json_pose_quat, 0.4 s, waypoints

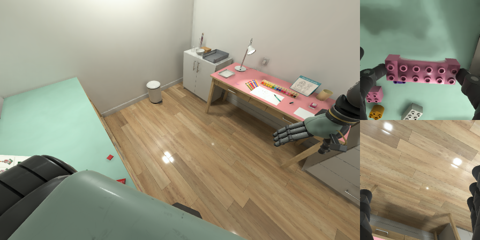R 491 -316 400, 0 0 -100, 0 100 0, 126, tips 0 -75 145, 23 74 147, 0 74 147, -23 74 147. L -221 676 76, 0 0 -100, 57 82 0, 89, tips 0 57 145, 23 -78 145, 0 -50 146, -23 -85 142. Base. Head 20 49. Camera 125 28 800, 62 22 -75, 34 -94 0
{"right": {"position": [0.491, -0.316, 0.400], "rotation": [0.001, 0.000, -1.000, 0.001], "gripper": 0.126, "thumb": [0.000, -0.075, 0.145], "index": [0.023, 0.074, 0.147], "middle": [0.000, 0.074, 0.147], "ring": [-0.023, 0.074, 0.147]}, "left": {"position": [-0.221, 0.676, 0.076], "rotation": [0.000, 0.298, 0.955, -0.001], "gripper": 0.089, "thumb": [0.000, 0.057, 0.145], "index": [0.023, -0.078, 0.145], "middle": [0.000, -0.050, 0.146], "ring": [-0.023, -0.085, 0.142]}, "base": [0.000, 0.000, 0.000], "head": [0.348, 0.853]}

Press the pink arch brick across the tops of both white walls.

{"right": {"rotation": [0.001, 0.000, -1.000, 0.000]}, "left": {"position": [-0.201, 0.659, 0.084], "rotation": [0.000, 0.436, 0.900, 0.000], "gripper": 0.074, "thumb": [0.000, 0.027, 0.144], "middle": [0.000, -0.007, 0.137], "ring": [-0.023, -0.085, 0.143]}}
